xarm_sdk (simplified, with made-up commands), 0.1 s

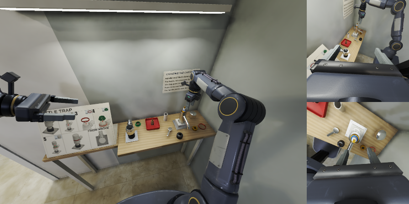R 555 -364 216, 0 0 -100, 56 -83 0, 58. L 397 236 425, 24 -87 -43, -94 -32 12, 110. Base. Camera 57 -15 684, 77 -14 -62, -17 -98 0
right.set_servo_cartesian([554.6, -364.1, 215.8, 179.7, 0.1, 34.0])
right.set_gripper_position(447)
left.set_servo_cartesian([397.5, 236.4, 425.1, 163.8, -63.7, -56.8])
left.set_gripper_position(850)
base.move(0.0, 0.0, 0.0)

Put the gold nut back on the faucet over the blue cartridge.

right.set_servo_cartesian([541.2, -382.9, 179.0, 179.8, 0.1, 44.0])
left.set_servo_cartesian([398.2, 236.1, 424.9, 163.9, -63.7, -56.9])
base.move(-0.1, 0.1, 0.0)
